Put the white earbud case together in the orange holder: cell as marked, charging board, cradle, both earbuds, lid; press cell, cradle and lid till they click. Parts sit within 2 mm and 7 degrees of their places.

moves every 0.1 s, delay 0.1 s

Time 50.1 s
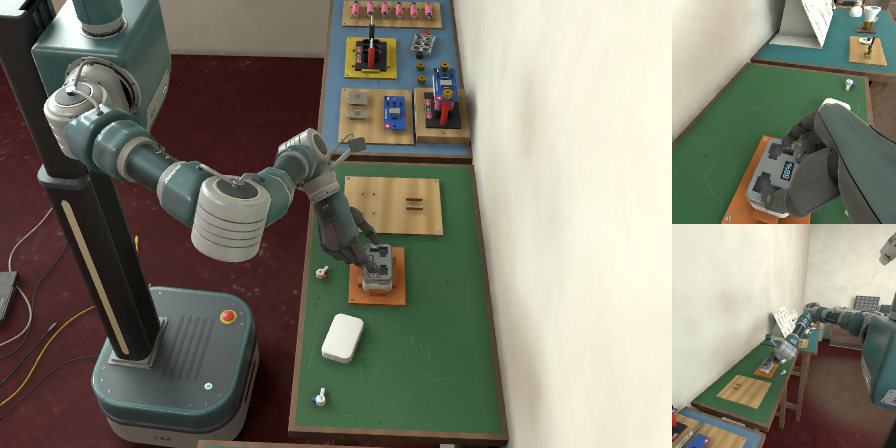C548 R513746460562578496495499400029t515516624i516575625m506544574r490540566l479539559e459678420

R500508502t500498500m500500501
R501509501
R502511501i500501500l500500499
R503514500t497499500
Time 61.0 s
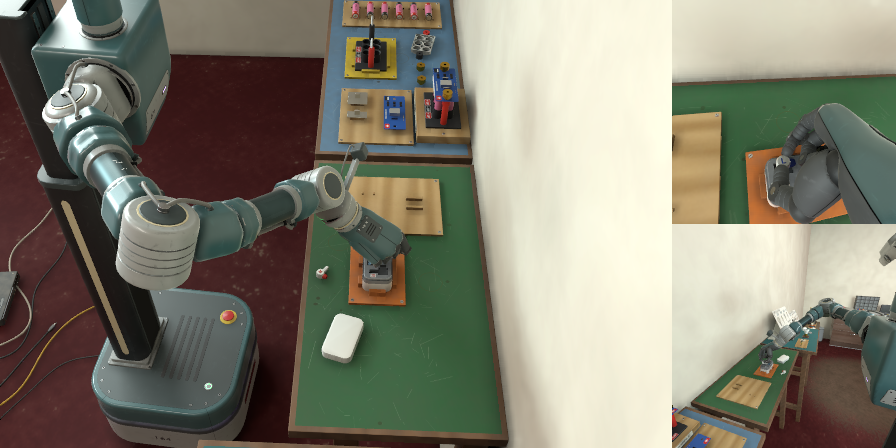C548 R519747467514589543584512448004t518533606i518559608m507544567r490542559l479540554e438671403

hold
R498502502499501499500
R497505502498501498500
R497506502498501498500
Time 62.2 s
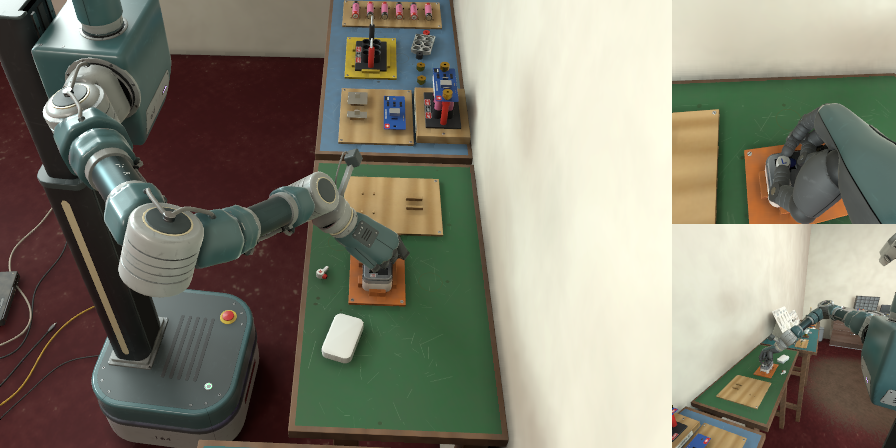C548 R519751467522589540584504446004t517533606i518559608m507544567r490541560l479540554e438675402

R499500502500500491500i500498498m500500501r500500501
R499499502500500494500t500501500i500499500r500500501
R499499501t500499500i500501500m500500499r500500499
Rt500498500i500501500m500500499r500500499
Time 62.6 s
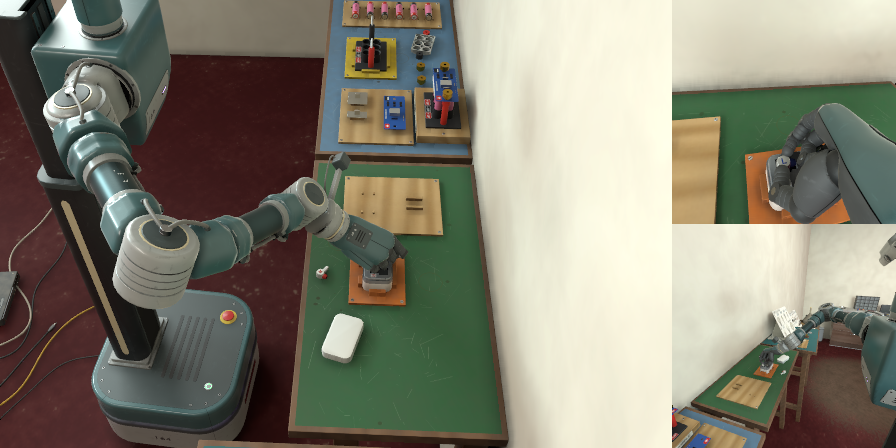C548 R519750467530587540584496446004t517533607i518559608m507544567r490541560l479540555e436679401

Rt500497500i500502500
Rt500496500i499506500m500499504r500500502l500500502
Rt500498500m500499505l500500503
Rm500500505
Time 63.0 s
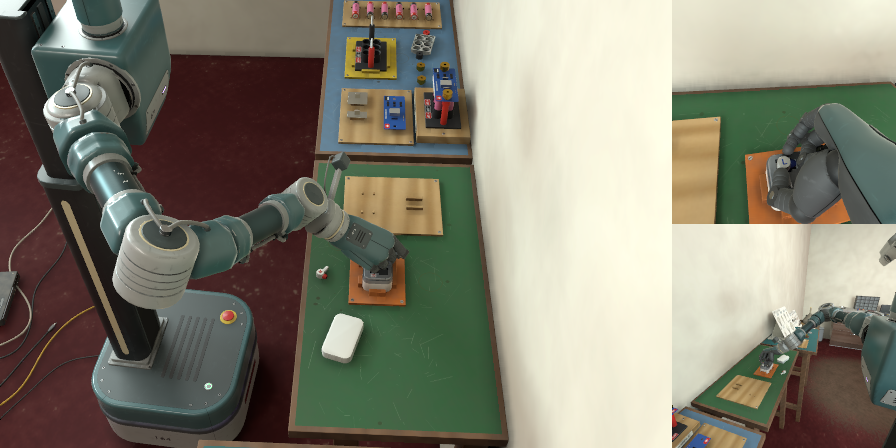C548 R519751467530587540584496446010t517529606i517565608m507543571r490541562l479540557e436679401

Rm500500504r500500502l500500502
Ri500500499l500500502
Rr500500502
Rr499500502
Rl500499501
R499498501r500499501
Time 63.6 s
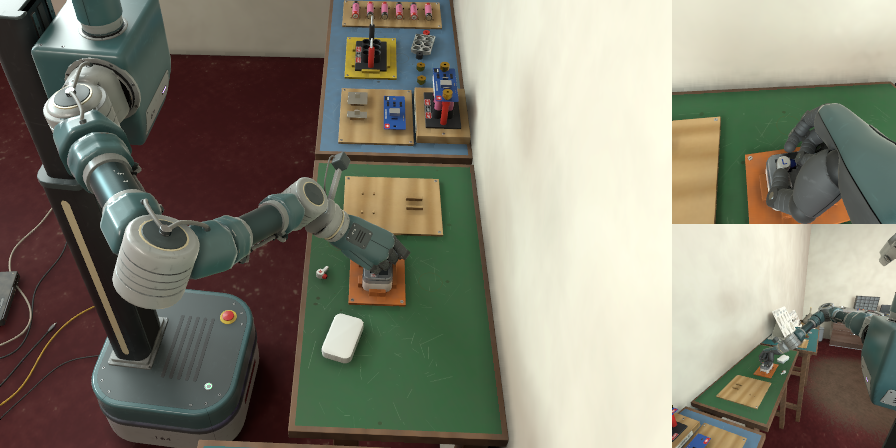C548 R519751467530587540584496446010t517529606i517566607m507543574r490541565l478539559e436679401

R498491501500501500500r500499501
R496484501500505500500t500498500i500501500
R490484502500515500500r500500501e506493504
R484489502500525501500t500499500
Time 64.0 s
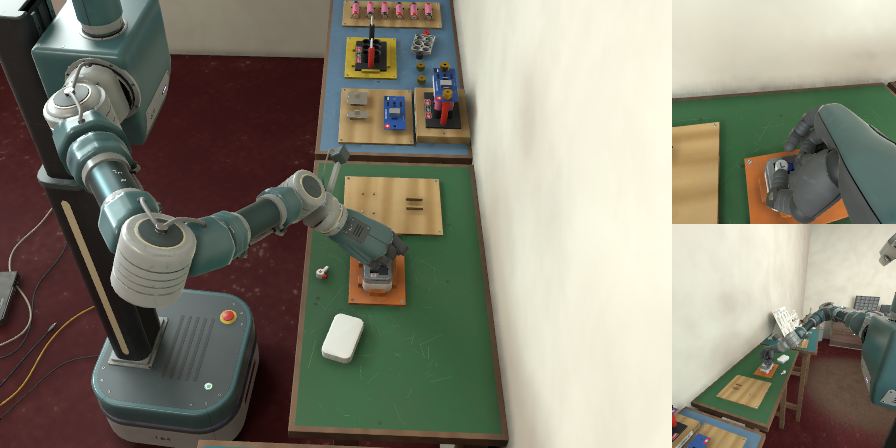C548 R516745466535586536575497434012t517527606i517566607m507543574r490540566l478539560e437676402

R481495503500532501500
R479499503500535501500
R479501504499536501500
R478503504499536501500
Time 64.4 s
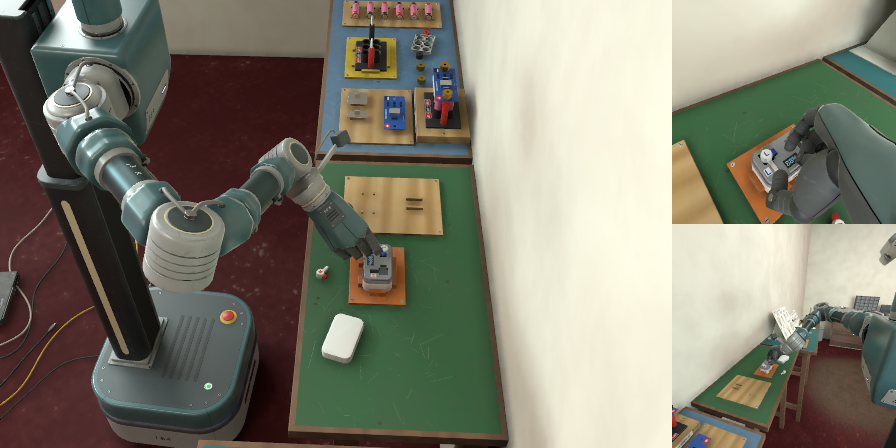C548 R508745466547587515533498406012t517528606i517566607m507543574r490540566l478539560e448679410

R479504504500537501500
R479504503500537500500
R480504503500536500500
R480504503500536501500
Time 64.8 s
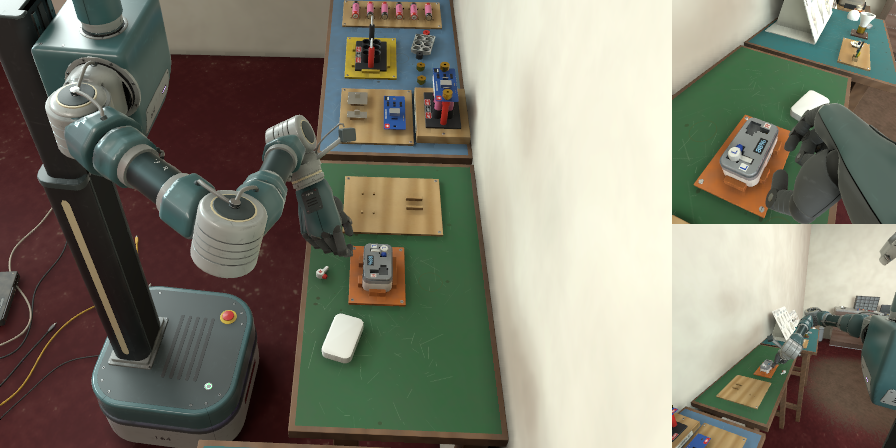C548 R499747466547587490481499402012t517528606i517566607m507543574r490540566l478539560e459687421

R480504503500537501500
R482503502500537500500
R482505501501536500500
R482506500501536500500
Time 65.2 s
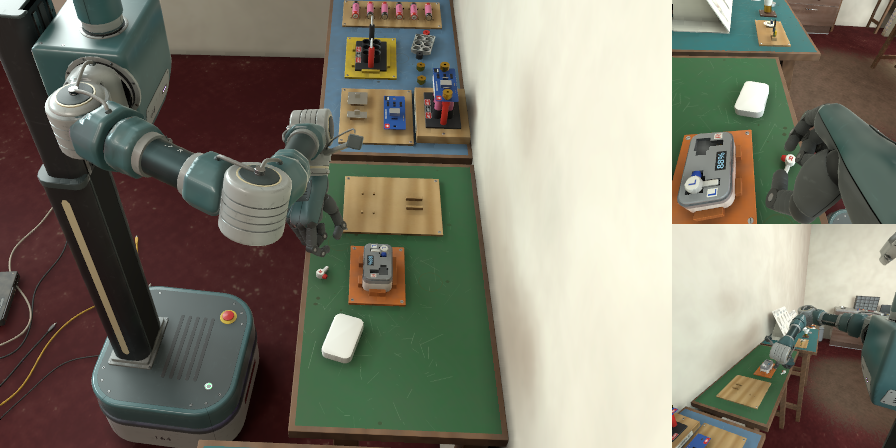C548 R491748465536588467433500426012t517528606i517566607m507543574r490540566l478539560e467681431

R485508499501532500500
R488509499501526500500
R492509497500518500500
R496508497500510500500
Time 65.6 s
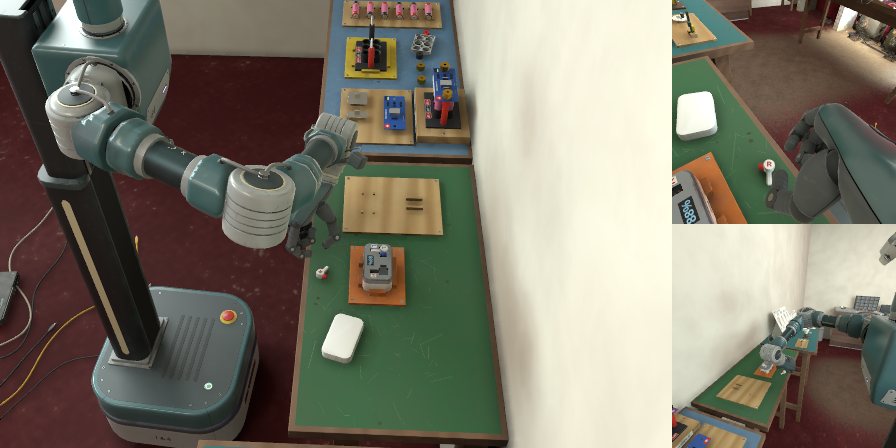C548 R487752464523588458413500451012t517528606i517566607m507543574r490540566l478539560e467685431

hold
hold
R500500501500500500500
hold
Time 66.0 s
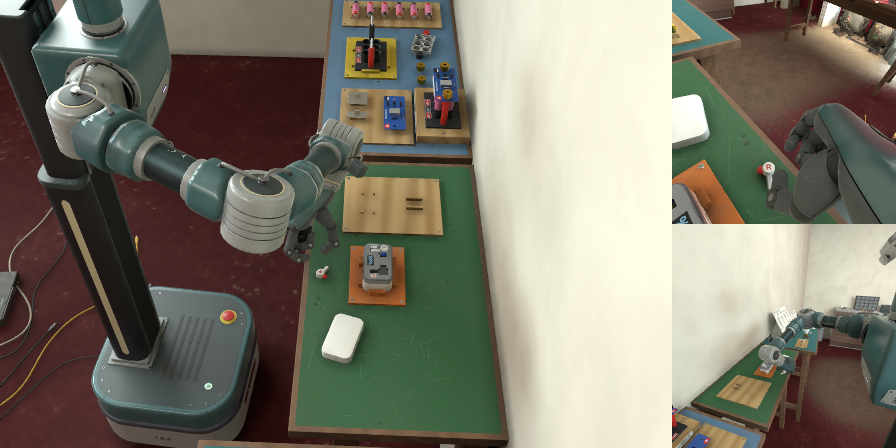C548 R487753463522588458411500455012t517528606i517566607m507543574r490540566l478539560e466686431

hold
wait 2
R500505498e501493501
R501512495e503491504
R503514494e503491504
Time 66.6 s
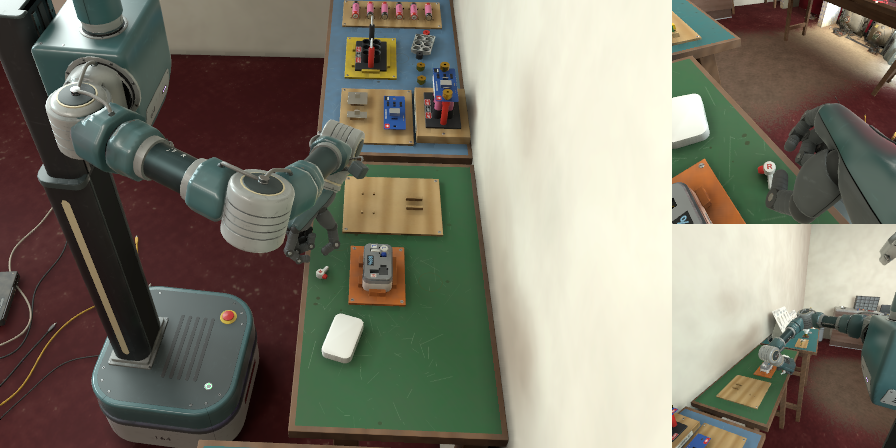C548 R487755462522588458411500454012t517528606i517566607m507543574r490540566l478539560e467684432

R502513495e503491504
R502509496e504492503
R501507497e502495503
R500503499
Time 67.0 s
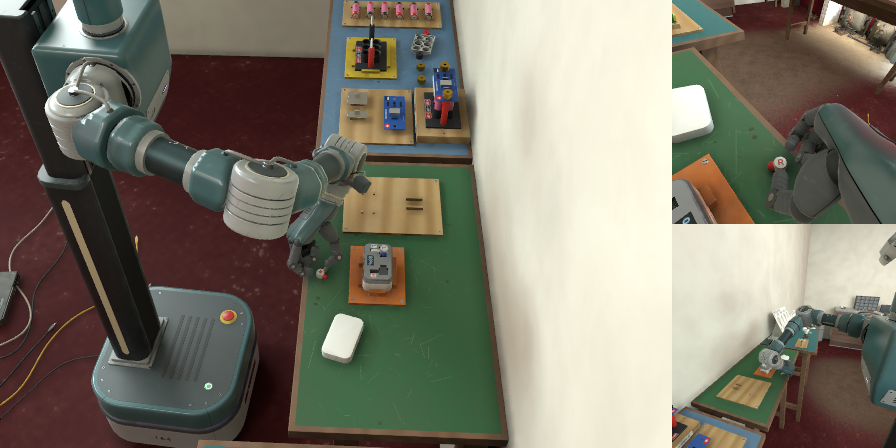C548 R488760460522588458411500454012t517528606i517566607m507543574r490540566l478539560e468681433

R499501500
hold
Rt500503500i500498500
Rt500505500i500495500
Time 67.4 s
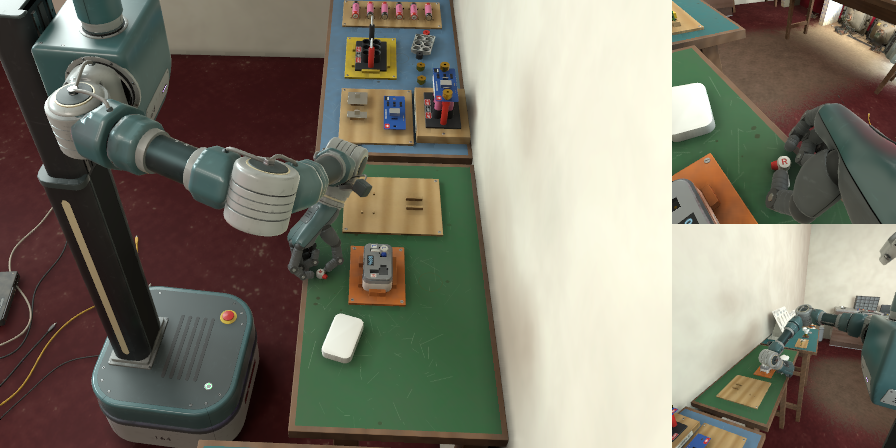C548 R488761459522588458411500454012t517528606i517566607m507543574r490540566l478539560e468680433

hold
Ri500495500
Ri500495500
Rt500501500i500495500
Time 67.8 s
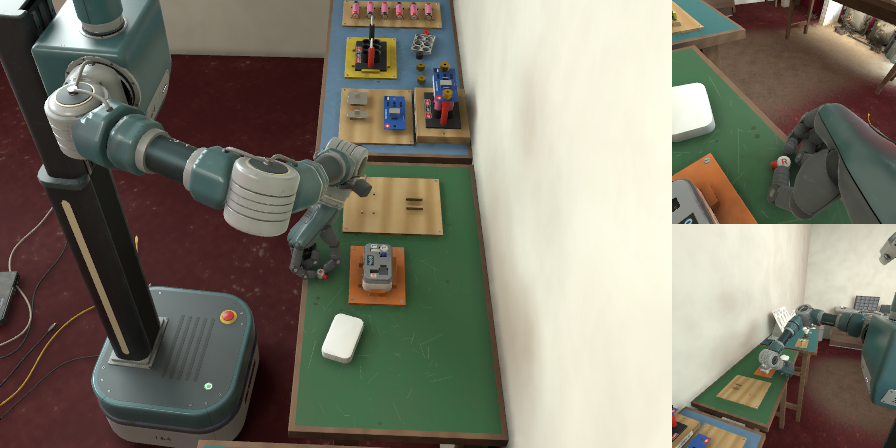C548 R488761459522588458411500454004t517532606i518561608m507543574r490540566l478539560e468681433

Rt500502500i500495500
Rt500500499i500499499
Rt501503498i501497498m500500497r500500497l501501498
hold
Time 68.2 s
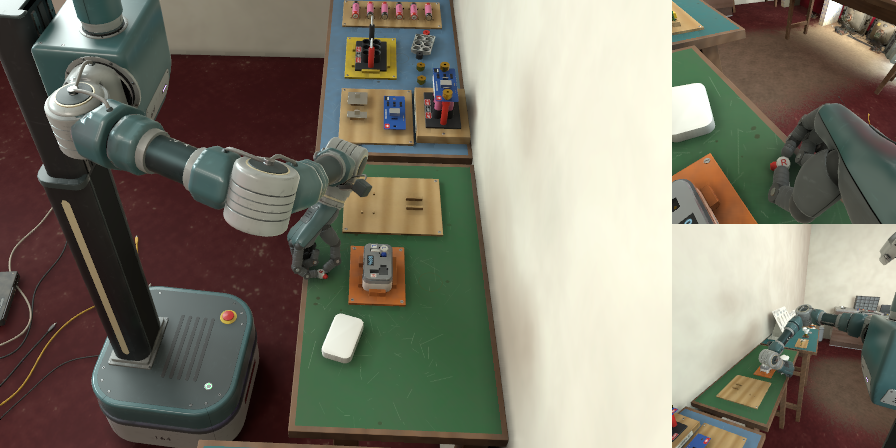C548 R488761459522588458411500454004t517532606i518558608m507543573r490540565l478539559e468681433

Rt501505498i501496498m500500497r500500497l501501497
Rt500504498m500500497r500500497
Rm500500497l500500498
Rm500500497r500500497l500500498
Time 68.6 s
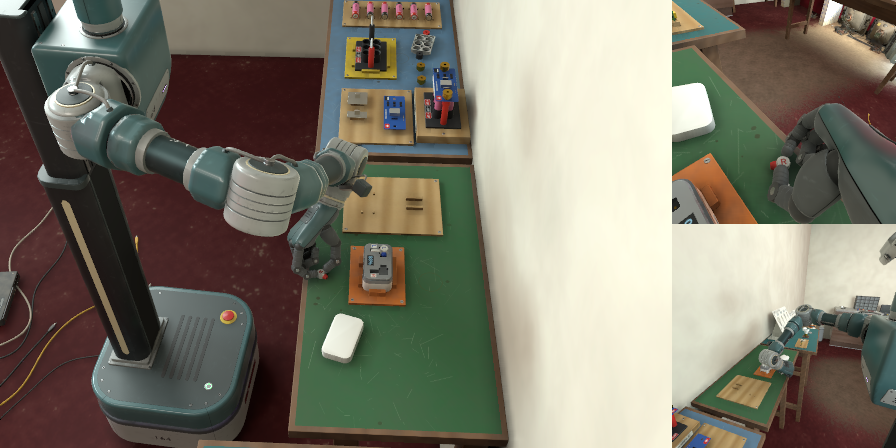C548 R488761459522588458411500454003t518533607i519559608m507543569r490540562l479540556e468681433

hold
R499499501m500500497r500501497l500501498
R499495501
R500489501
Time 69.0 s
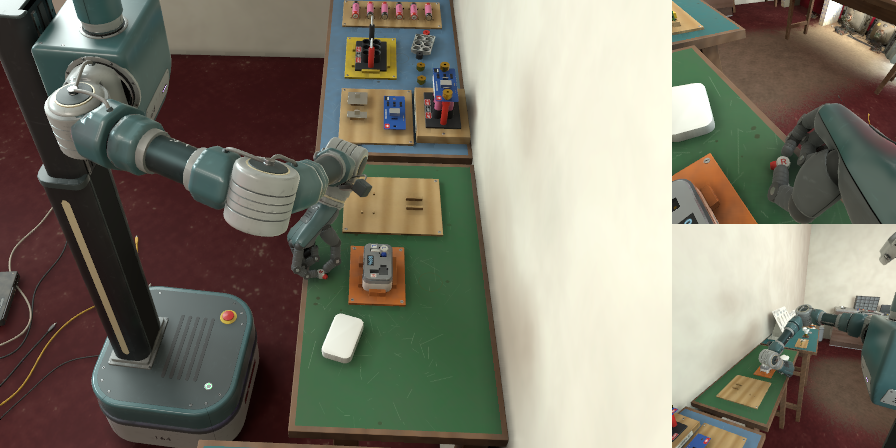C548 R488760459522588458411500454003t518533607i519559608m507543566r490541559l478541554e468680433

R501479501500498500500m500501499r500501499l500501498e500477502
R502471500501494500500e498467501
R506467499501483499500
R509469497502473499500
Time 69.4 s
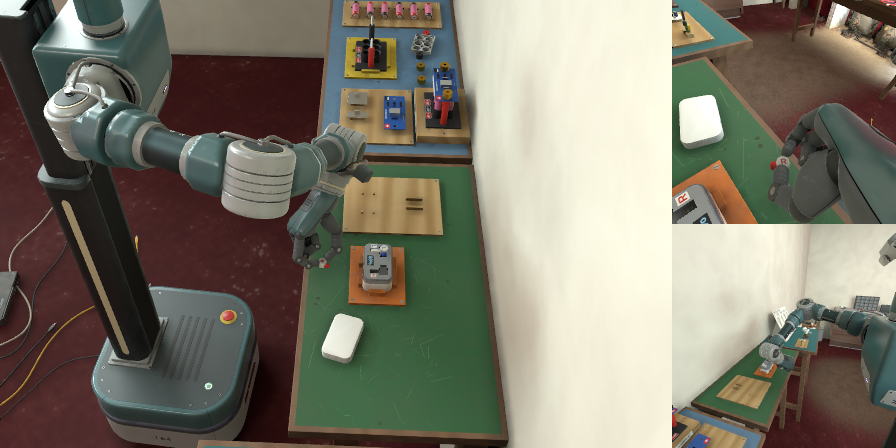C548 R490749459527588462417501444004t518533607i519559608m507544565r490542558l478542552e467669433

R512477496502468499500
R514486495503466500500
R515493495503465500500
R515496495503465500500
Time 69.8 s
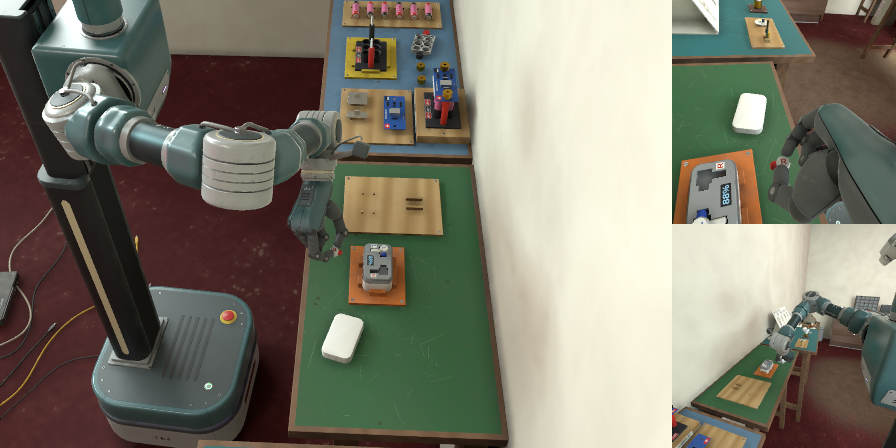C548 R498742458543590487460506408004t518533607i519559608m507544564r490542558l478542552e460661426

R515498495502465500500
R515499496502464500500e473500471
R516499496503464501500e467514465
R516500495503465502500e463517464
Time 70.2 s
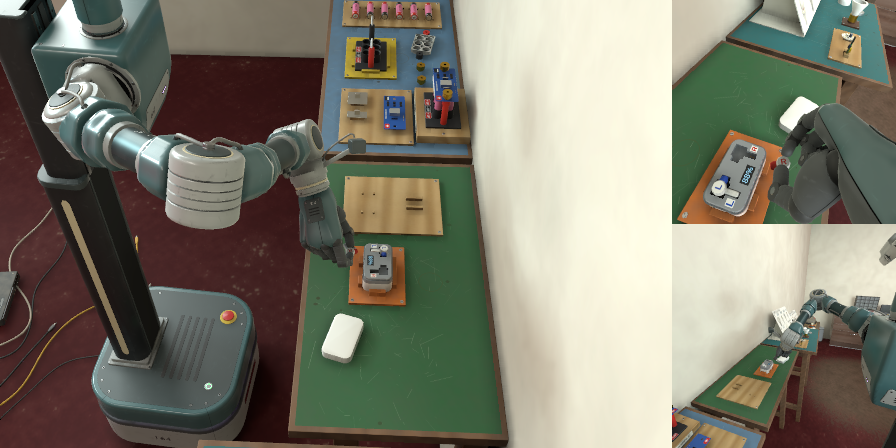C548 R504742457542590510506509401004t518533607i519559608m507544564r490542558l478542552e449661413

R517500494502465502500e462518468
R518500495502465502500e463516472
R518501496502465502500
R518503496502465502500e474510485
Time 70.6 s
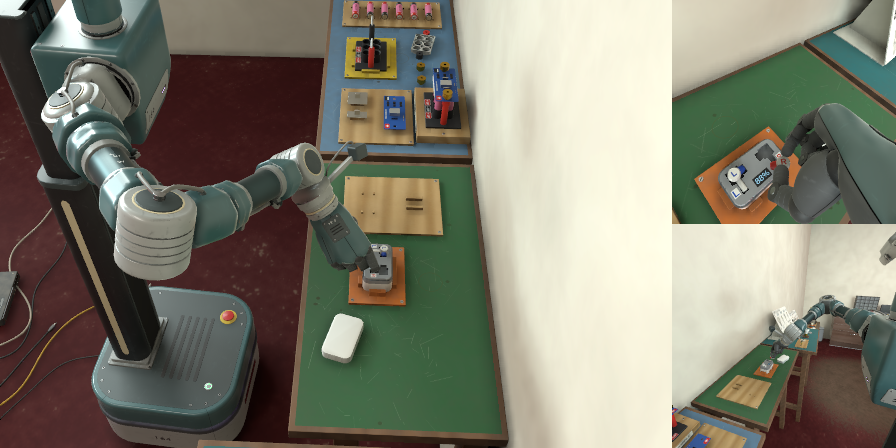C548 R512742455525591534560513421004t518533607i519559608m507544564r490542558l478542552e435667402

R517504496502468502500e482512490
R514506497501473502500
R510507498501482501500
R505508500501490500500
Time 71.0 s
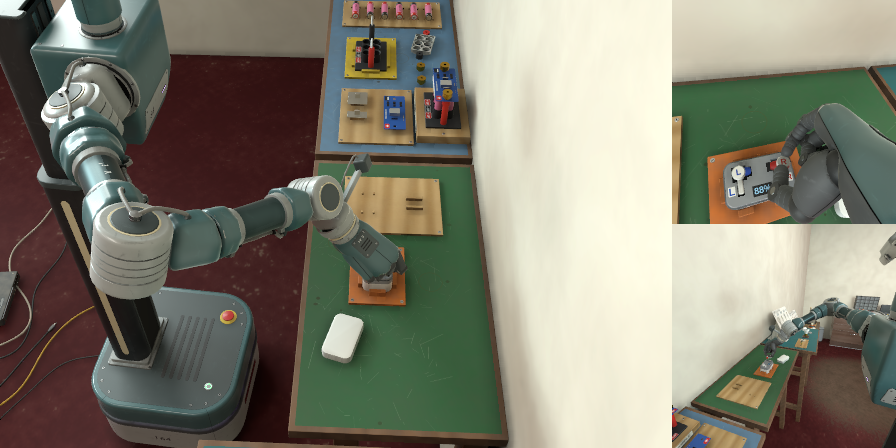C548 R517745454511591541582515445004t518533607i519559608m507544564r490542558l478542552e431670399

R502505501500496500500
hold
hold
R499499501
hold
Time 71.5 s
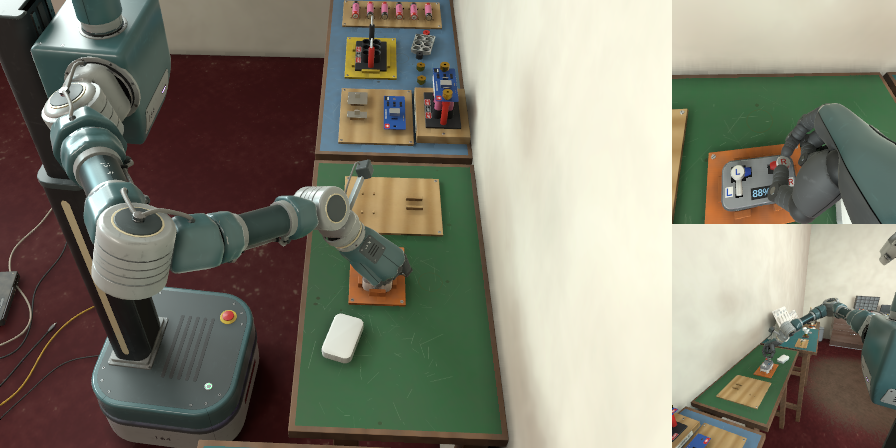C548 R518746454509591541584515448004t518533607i519559608m507544564r490542558l478542552e431670399

R499502501500499499500
R499506502500498498500
R499507502
R499505502
R500503502
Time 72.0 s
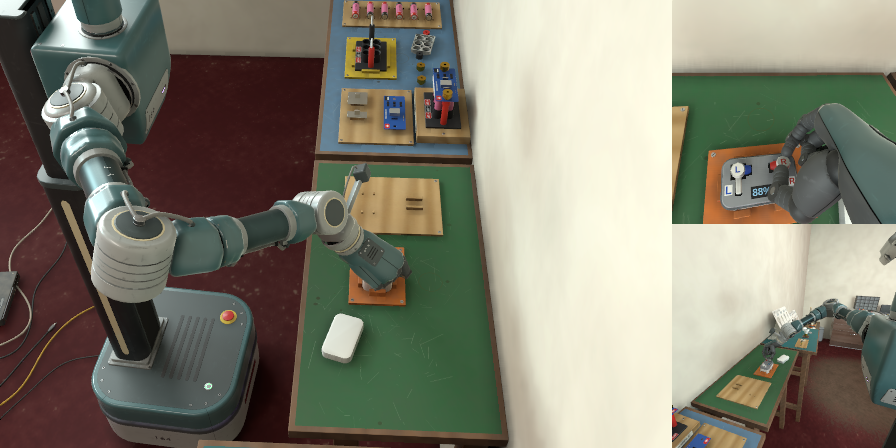C548 R518749454510590542585514449004t518533607i519559608m507544564r490542558l478542552e431672399

R500502501
R499502501500500499500
R499502501500500498500
R499502501499501496500
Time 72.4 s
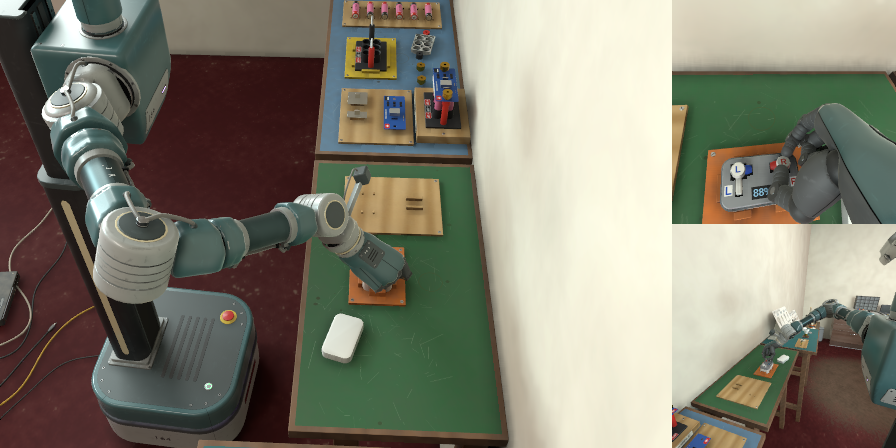C548 R518750454511590542585513449004t518533607i519559608m507544564r490542558l478542552e431673399

R499501501499501493500
R498500501499500491500
R498500501499500492500t499503498i500496498
R499500502500500495500t500501499i500499499
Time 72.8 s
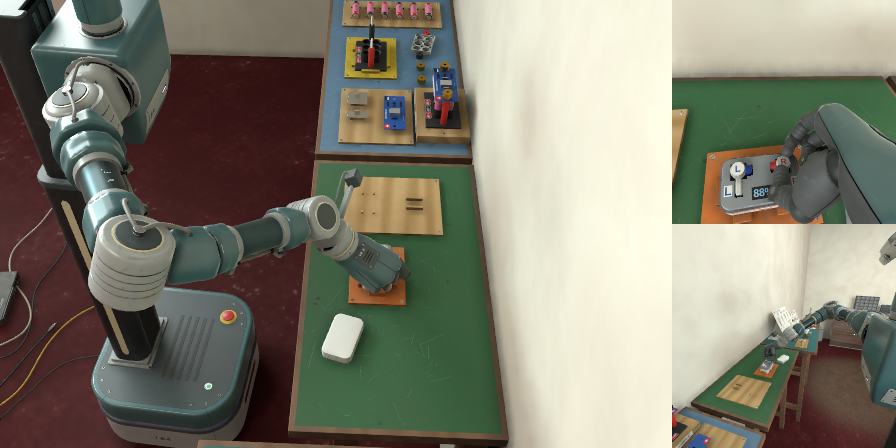C548 R518750454520589541586504449004t518533607i519559608m507544564r490542558l478542552e428676397

Rt500499500i500501500
Rt500498500i500501500
Rt500497500i500502500
R499499500t500496500i500506500m500499504r500499502l500499501
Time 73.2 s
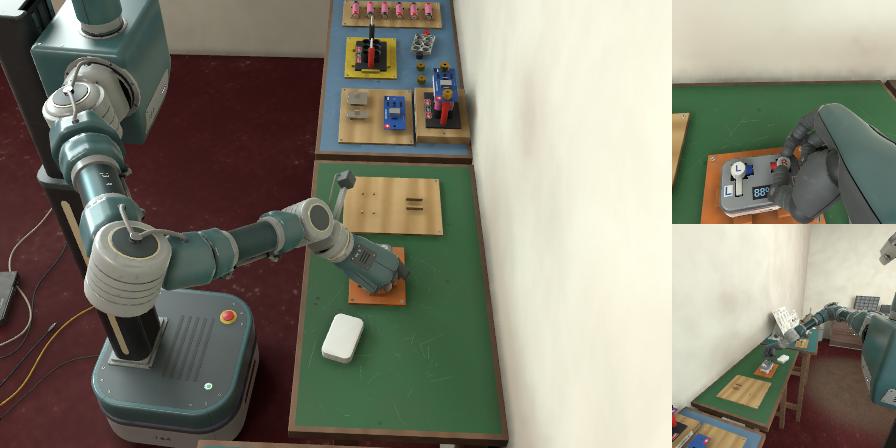C548 R518750454523588541586502449006t518531607i518560608m507544564r490542558l478542552e428677397

Rt500498500m500500506r500497503l501498505
Ri499503500m500500506r500499506l500499504
Rm500500505r500500505l500500502
Rm499500504l500500502
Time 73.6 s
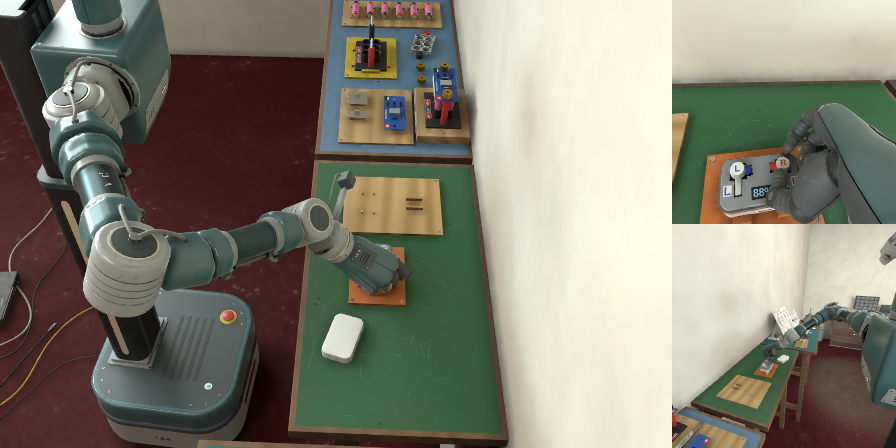C548 R518750454523588541586502449011t518529607i518565608m507544571r490540562l478540556e428677397

Rr500500502
Rm500500501r500500502
Rl500500502
hold
R499496502
R499492502l501499501
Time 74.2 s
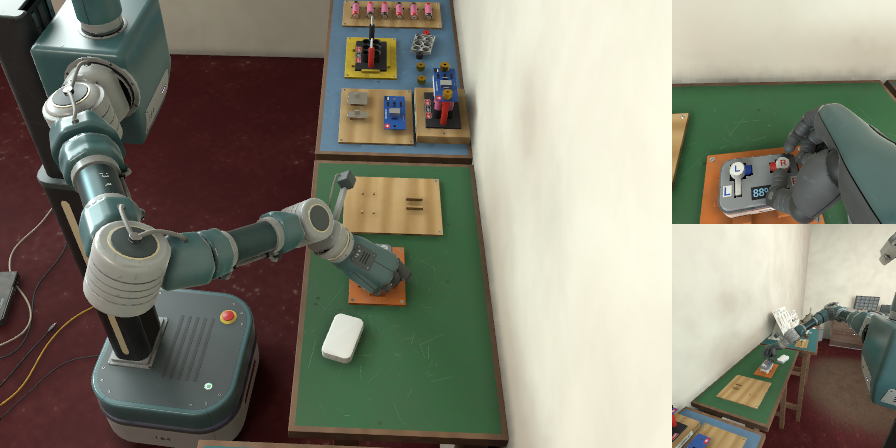C548 R518750454523588541586502449010t518529607i517565608m506544574r490540566l478540559e428677397

R499489501
R499488501
R499486501
R500486501
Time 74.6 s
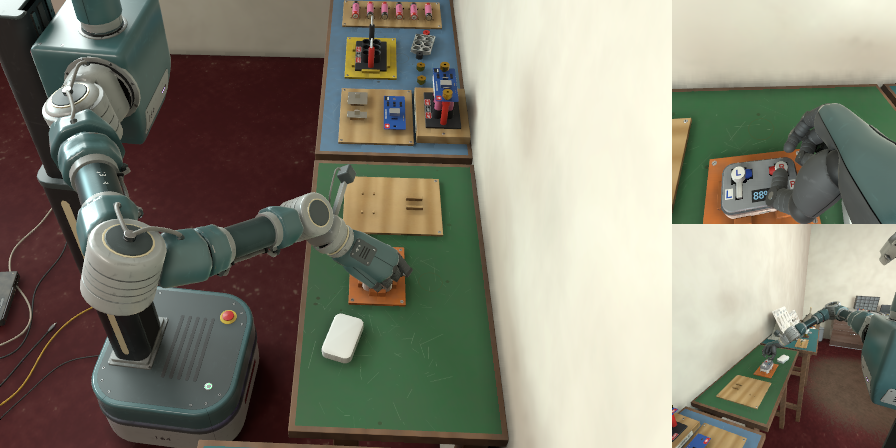C548 R518746454523588541586502449010t518529607i517565608m506544574r490540566l479539560e426675397

R500490501
hold
hold
hold
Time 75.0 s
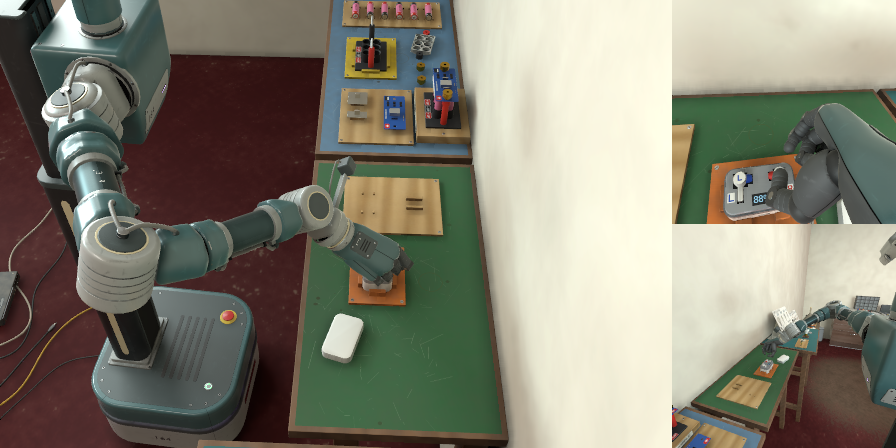C548 R518743454523588541586502449010t518529607i517565608m506544574r490540566l479539560e426674396

Rt500499501i500501502
Rt500493509i498509511
Rt500479517i497524517
Rt499468515i498532512
Rt498469507i500525504
Rt498481500i501516498
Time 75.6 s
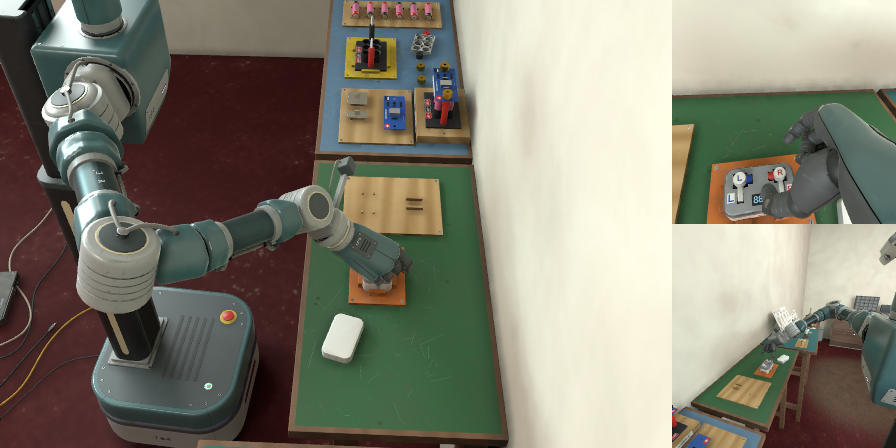C548 R518743454523588541586502449053t517502625i514595625m506544574r490540566l479539560e426674396

Rt498491498
hold
Ri500503499
hold
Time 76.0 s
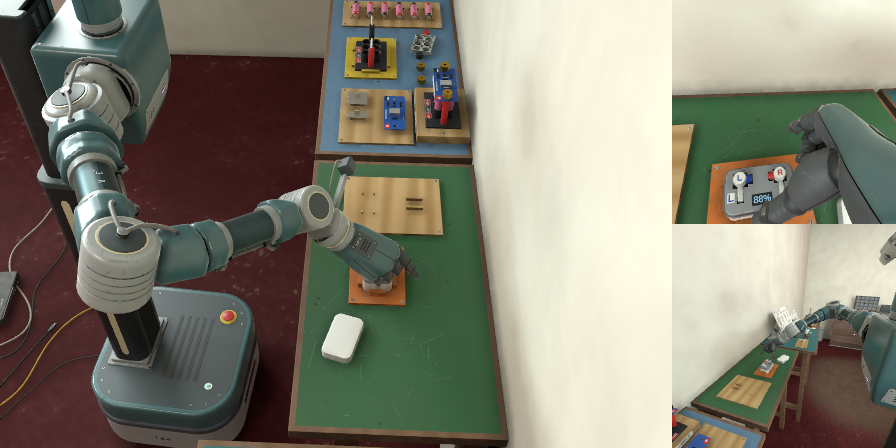C548 R518743454523588541586502449070t515488623i515602625m506544574r490540566l479539560e426674396

hold
hold
hold
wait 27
R496493499500504499500t500502500i500499500
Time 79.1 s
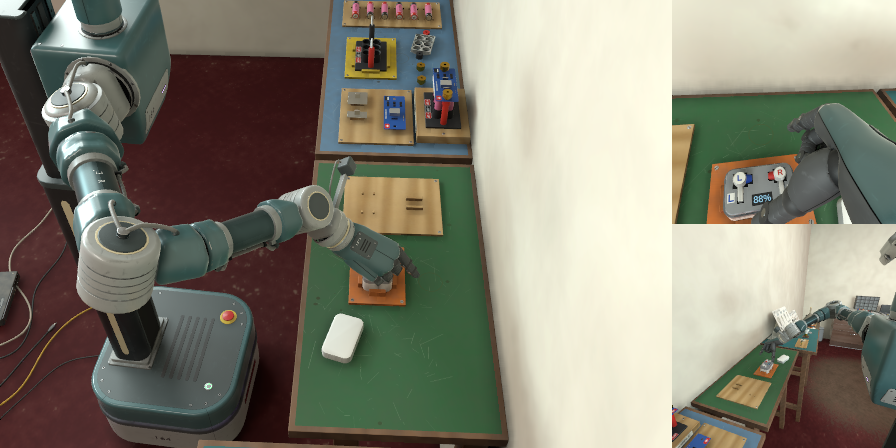C548 R518743454523588541586502449071t515488623i515605624m506544574r490540566l479539560e426674396

R491488495500510499500e493497498
R485490489501518498500t500501501e490499497
R479495485501526498500i500503499
R476499483501530498500
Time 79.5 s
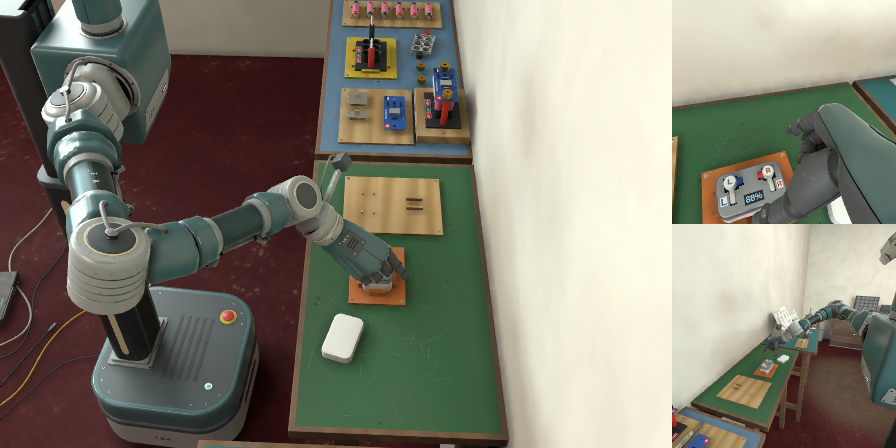C548 R512739448537587533566501425068t515489623i515600625m506544574r490540566l479539560e422674395

R476502482501531498500
R476505482501531498500
R477506482500532498500
R477507482500532498500e513504505
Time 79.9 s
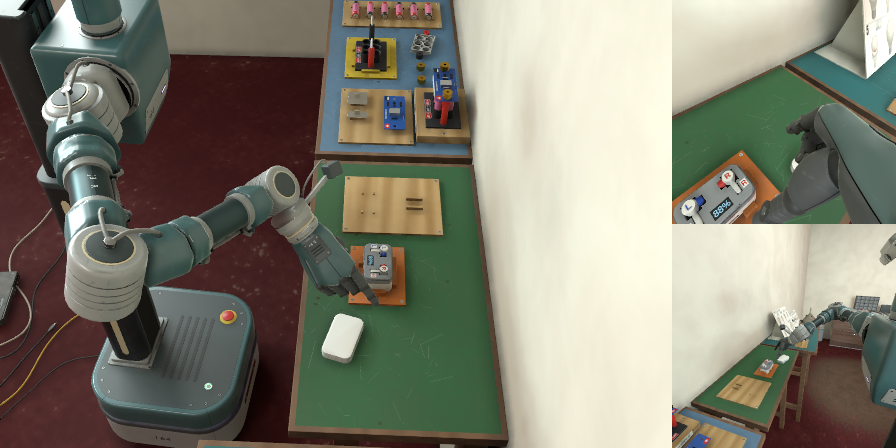C548 R502741439550585514525501403068t515489623i515601625m506544574r490540566l479539560e423677395

R477508483500532498500e515504506
R479509483499531498500e516506506
R482511483499529498500e515507506
R487514486499524498500
